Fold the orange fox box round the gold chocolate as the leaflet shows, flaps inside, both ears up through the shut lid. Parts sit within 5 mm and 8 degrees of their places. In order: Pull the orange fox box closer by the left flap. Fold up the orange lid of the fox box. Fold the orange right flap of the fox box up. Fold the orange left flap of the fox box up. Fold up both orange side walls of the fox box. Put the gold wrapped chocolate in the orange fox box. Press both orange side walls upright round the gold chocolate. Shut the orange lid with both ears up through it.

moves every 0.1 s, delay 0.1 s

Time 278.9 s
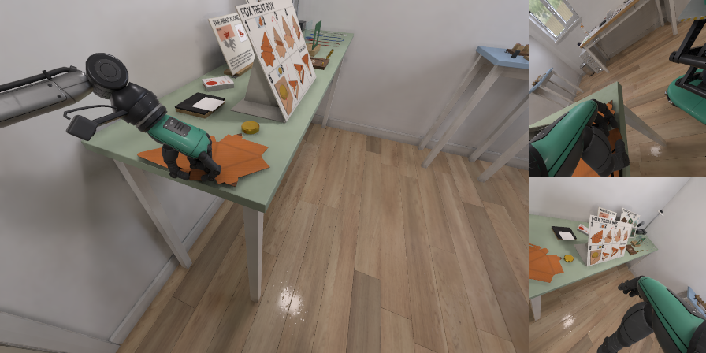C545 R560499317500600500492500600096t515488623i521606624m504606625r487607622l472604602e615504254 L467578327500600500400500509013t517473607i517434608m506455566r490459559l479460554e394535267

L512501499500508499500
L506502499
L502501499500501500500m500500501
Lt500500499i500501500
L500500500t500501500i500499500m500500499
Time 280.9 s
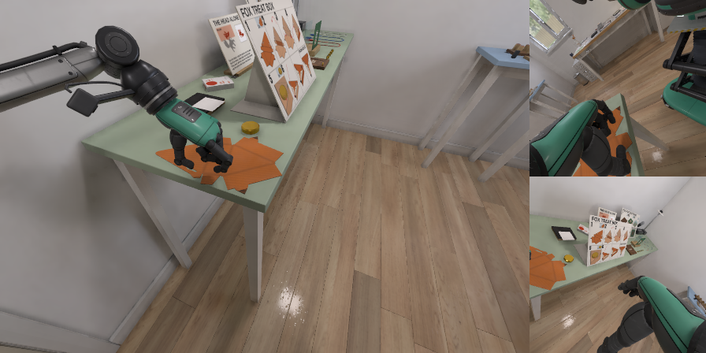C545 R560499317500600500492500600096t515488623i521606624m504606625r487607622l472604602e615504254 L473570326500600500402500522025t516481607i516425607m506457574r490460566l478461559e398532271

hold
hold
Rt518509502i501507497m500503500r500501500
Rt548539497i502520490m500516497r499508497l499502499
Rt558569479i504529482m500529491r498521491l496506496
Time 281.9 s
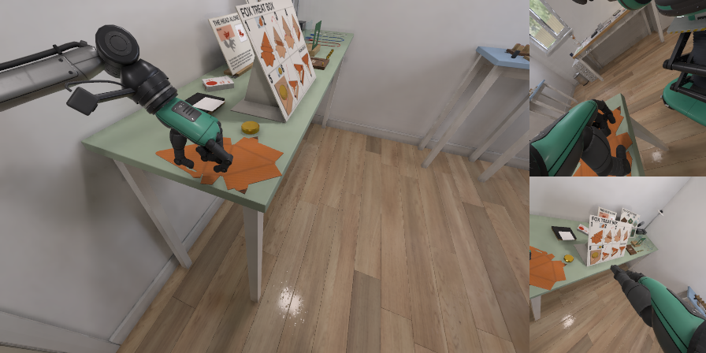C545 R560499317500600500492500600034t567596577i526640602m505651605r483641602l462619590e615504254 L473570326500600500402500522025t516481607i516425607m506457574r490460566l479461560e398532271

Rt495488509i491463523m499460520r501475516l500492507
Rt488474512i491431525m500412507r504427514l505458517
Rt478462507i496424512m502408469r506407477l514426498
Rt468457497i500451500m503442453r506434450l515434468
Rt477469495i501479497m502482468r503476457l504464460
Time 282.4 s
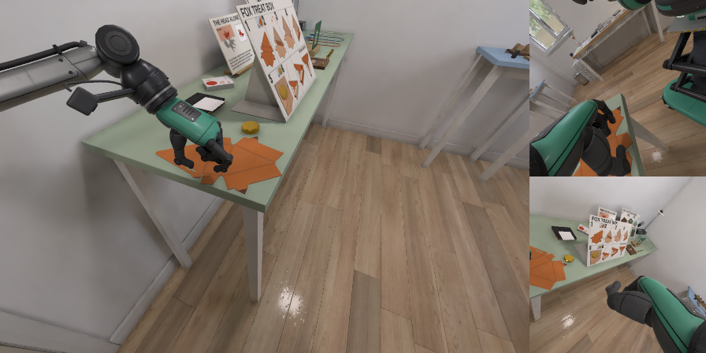C545 R560499317500600500492500600000t541569588i517562628m505551597r489549599l473557597e615504254 L473570326500600500402500522025t516481607i516425607m506457574r490460566l479461560e398532271

Rt486483496i500495499l505492476
Rt495496496i500497499m500499494r500499494l503499492
R498501500t497499497i500495499m500500496r500500496l502500495 L499499500500499500500t500502500i500499500
R490509504501500503500t499499498l501501496 L495497504500493500500
R482518509502499506500 L489494508500486500500
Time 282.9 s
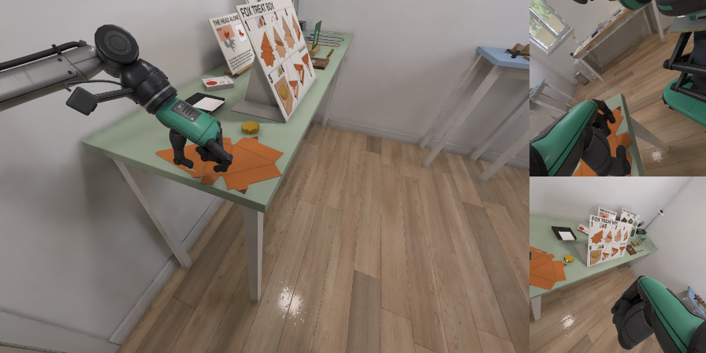C545 R559500317500600500492500600000t521545581i517549625m506543575r490540567l478538561e615504254 L472570327500600500402500520027t516482607i516424607m506457574r490460566l479461560e398532271

R478523511502499507500 L486493511500482500500
R477524510502499507500 L486494511500481500500
R477523510503499507500 L487494510501481500500
R477523510503500507500 L487493510501482500500e491492490
R477523511502500507500 L487493510500482500500
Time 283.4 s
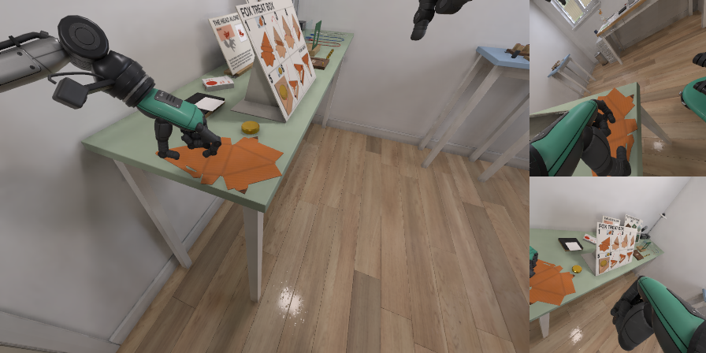C545 R547512323488599504491495599000t521544581i517546624m506544575r490540566l478539560e617508256 L465567332500600500401500487028t516483607i516424607m506457574r490460566l479461560e393531266

R477524511502499507500 L487493510500482500500
R477524511503499507500 L486494511500481500500
R478523510503499508500 L486494511500481500500
R478523510502499508500e499505504 L486494510500482500500
R478524510502499507500 L487494510500482501500
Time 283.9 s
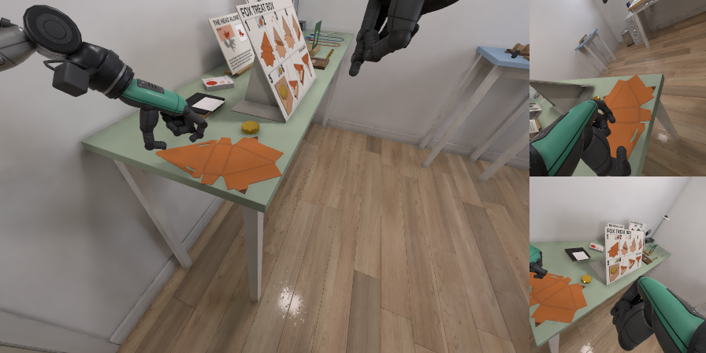C545 R534525329474596508490489599000t521544581i517546624m506544575r490540566l478539560e616512259 L458563338501600499411500454028t516483607i516424607m506457574r490460566l479461560e389528261

R477524510503499507500 L487494511501482501500
R477524511503500507500 L486493511501482500500e496492493
R478524510503500507500 L486494510500482500500
R478524510503499507500 L486495510500481500500
R478525510502499507500 L487496511500481500500
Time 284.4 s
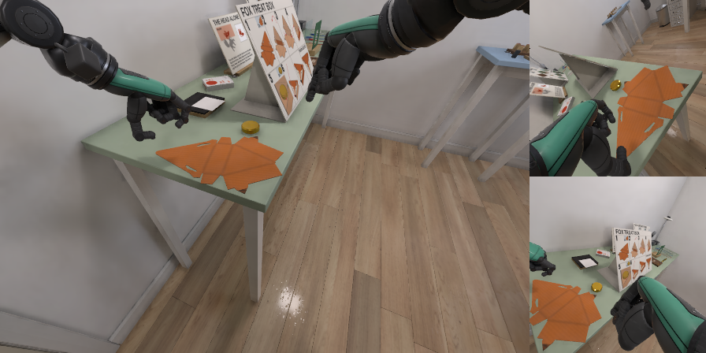C545 R521538335463592512491484598000t521544581i517546624m506544575r490540566l478539560e615515263 L450560344500600500432500426028t516483607i516424607m506457574r490460566l479461560e387525258

R478525510502499508500 L486496511500482501500
R479525510503500508500 L486499511500482501500
R480526509503500507500 L487502510501482500500
R482528508502499507500e494511510 L490508507501482500500
R484529508502499507500e495512508 L494513505500482501500e500496500
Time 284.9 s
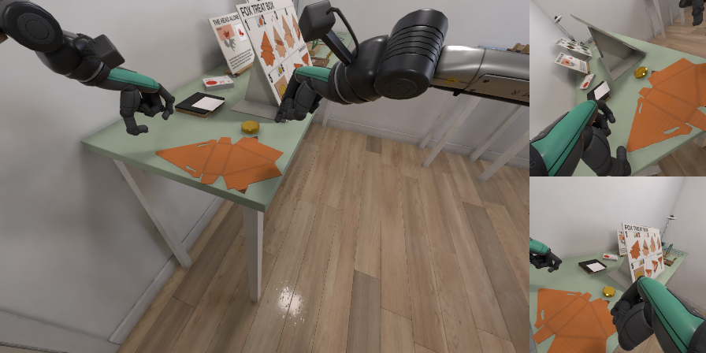C545 R509551340451586514492479597000t521544581i517546624m506544575r490540566l478539560e611520270 L443560350501600500461500408028t516483607i516424607m506457574r490460566l479461560e387523257

R489532505503500507500e499516505 L498516502500482501500
R494531503503500507500 L500515500501483500500
R499521500 L500511499500489500500
R500506500 L500503500
hold
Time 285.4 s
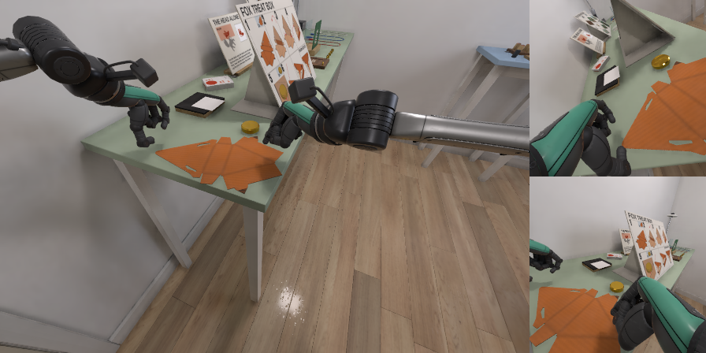C545 R505565342442580516493475597000t521544581i517546624m506544575r490540566l478539560e610528272 L442567351500600500487500401028t516483607i516424607m506457574r490460566l479461560e387523258

hold
hold
hold
R502509497 L500504499
R503519494500499500500 L500507497
R502524495 L500509497
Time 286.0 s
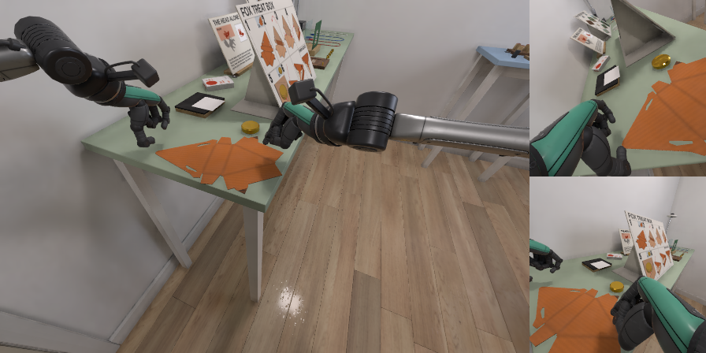C545 R505566342442580517493475597000t521544581i517546624m506544575r490540566l478539560e610529272 L442568351500600500487500401028t516483607i516424607m506457574r490460566l479461560e387523258

R501523498 L500509498
R501517500 L499510499
R500511500 L499510499
R500507500 L500509499
R500506500 L501508499
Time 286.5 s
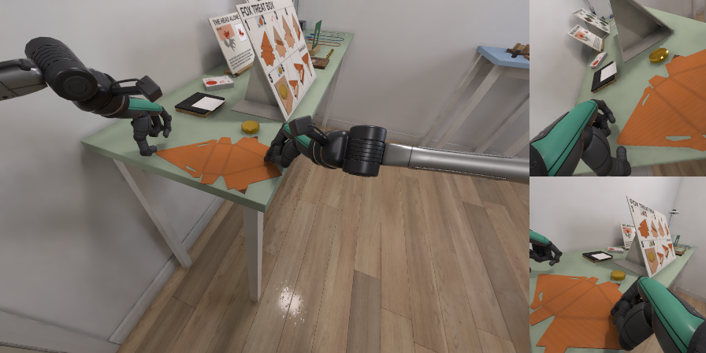C545 R506576341442580516492475597000t521544581i517546624m506544575r490540566l478539560e611534272 L441573350500600500487500401028t516483607i516424607m506457574r490460566l479461560e386525257

R501506500500500500500i500502501 L500506500
hold
R500506500
Ri499502501 L500499501500499500500
hold
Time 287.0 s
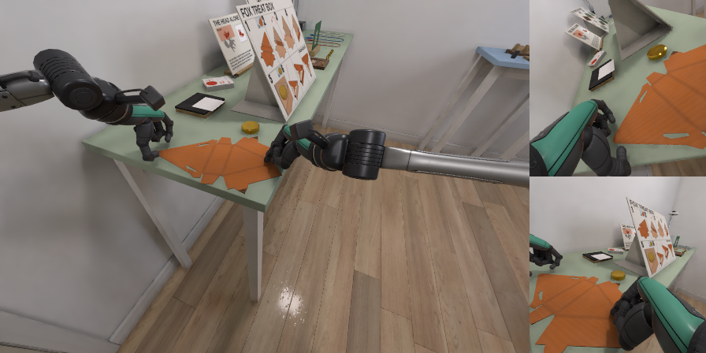C545 R506577341442579517492474596000t521544581i518547624m506544575r490540566l478539560e611535272 L442575350500600500487500401028t516483607i516424607m506457574r490460566l479461560e386526258

Ri499503501
L500501501
L500505501
L500510500
Ri499503501 L500512500
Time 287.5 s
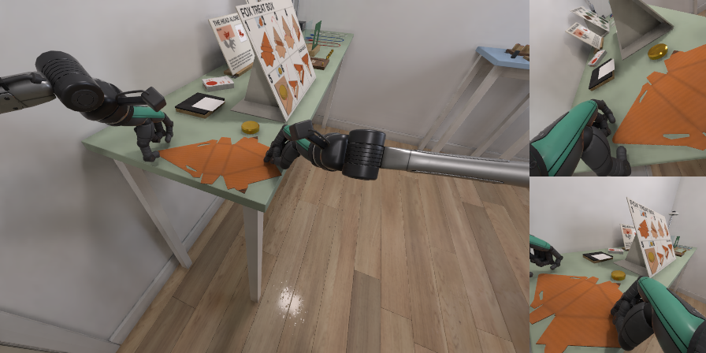C545 R506577341442579517492474596000t521544581i517547624m506544575r490540566l478539560e611535272 L442577350500600500488500401028t516483607i516424607m506457574r490460566l479461560e386526258

L500511501
L500507501
hold
Ri499503501 Lt501497500i500502501
Lt501495500i500505501
Lt501495500
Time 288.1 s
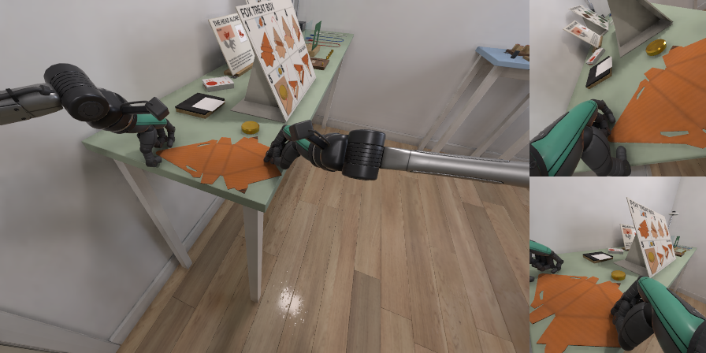C545 R506577341442579517492474596000t521544581i517548624m506544575r490540566l478539560e611535272 L442580350500600500488500401027t516483607i516424607m506457574r490460566l479461560e386528258

Li501505500
Li500505500
Lt500499500
Lt500502500i500501500
Lt500499499i501503499m500500499r500500499l500500499
L500502500m500500497r500500497l500500497
Ri499504501 L500500500t500497499i501504499
